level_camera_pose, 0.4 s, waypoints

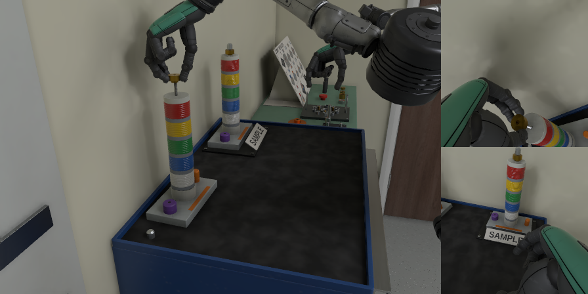R 271 290 1041, -20 87 -45, -91 0 41, 39, tips 15 9 125, 15 84 126, 6 44 74, -10 40 66, -21 39 59. L -92 176 725, -1 100 -1, 99 1 -13, 16, tips 16 -30 125, 24 -62 126, 6 -61 125, -11 -43 56, -22 -42 51. Base. Camera 461, -1 41 91, 100 3 0
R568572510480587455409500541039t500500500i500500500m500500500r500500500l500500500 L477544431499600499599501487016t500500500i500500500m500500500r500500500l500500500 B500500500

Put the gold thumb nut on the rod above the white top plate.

Rm500500499 L477546431499600499599501487001t501481494i497511497m500507497
